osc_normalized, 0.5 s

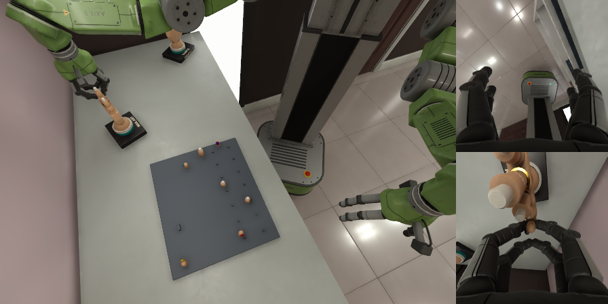R 369 -755 152, -12 -12 -99, 72 -70 0, 8, tips 18 -13 146, 18 11 145, -18 5 145, -18 -5 145. L 561 106 101, 0 0 -100, 0 -100 0, 126, tips 18 74 147, 18 -74 147, -18 -74 147, -18 74 147. Base. Camera 752 -218 638, -47 -13 -87, -24 97 -1

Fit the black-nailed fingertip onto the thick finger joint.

[0.011, -0.010, 0.004, -0.007, 0.004, 0.201, 1.00, 0.000, 0.000, 0.000, 0.000, 0.000, 0.000, 0.000, 0.000, 0.000, 0.000, 0.000, 0.000, 0.000, 0.000, 0.000, 0.000, 0.000, 0.000, -1.00, 0.000, 0.000, 0.000, 0.000, 0.000, 0.000, 0.000, 0.000, 0.000, 0.000, 0.000, 0.000, 0.000, 0.000, 0.000]
